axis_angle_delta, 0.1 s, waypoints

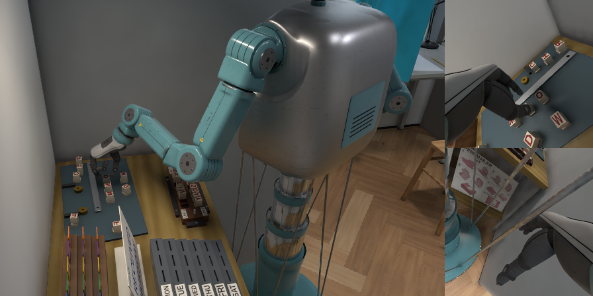R 161 -151 -5, -11 -10 -99, 76 63 -15, 96, tips 15 -12 123, 21 106 124, 4 106 125. L 408 437 71, -1 1 -100, -48 -88 0, 14, tips 15 -26 124, 15 -68 126, 7 -44 74. Base. Camera -578 987 869, 57 -63 -53, -71 -70 7

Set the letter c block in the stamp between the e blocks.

right position: 0.0 0.1 0.0; rotation: -0.11 0.67 -0.73 0.4
left position: 5.1 3.1 -0.2; rotation: 0.99 -0.10 -0.11 0.6; gripper: 1.5; thumb: 0.0 0.0 0.0; index: 0.0 0.1 0.0; middle: 0.0 0.0 -0.1
base: 0.0 0.0 0.0
